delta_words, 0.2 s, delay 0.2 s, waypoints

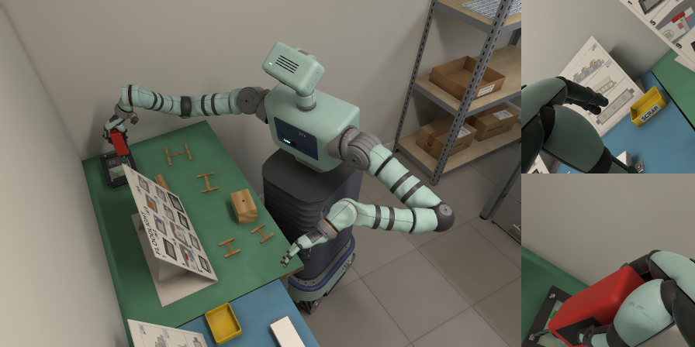R -574 934 1116, 0 100 0, -98 0 -19, 36, tips 13 13 104, 17 62 105, 4 63 105. L 65 1017 637, -38 89 -24, 74 45 50, 81, tips 13 10 103, 18 -89 104, 3 -89 105. Base. Camera 1165, -3 71 70, 100 4 0

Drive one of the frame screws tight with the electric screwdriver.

R down 6 tipaway 0 close 15t502527493i500483496m500491497 L right 1 down 1 tipaway 0t500500500 B500500500
